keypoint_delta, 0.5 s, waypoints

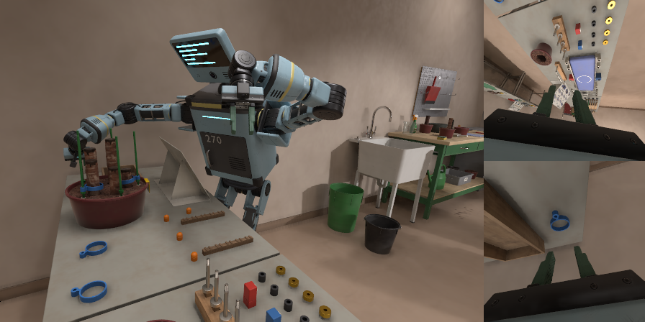R -824 399 1324, -35 71 61, -87 0 -50, 38. L 6 93 676, 5 77 -64, 100 0 7, 34. Base. Camera 1301, 1 25 97, 100 -4 0

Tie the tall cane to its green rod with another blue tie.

R478592523533498505524498524 L500502500501500500501500500 B500500500
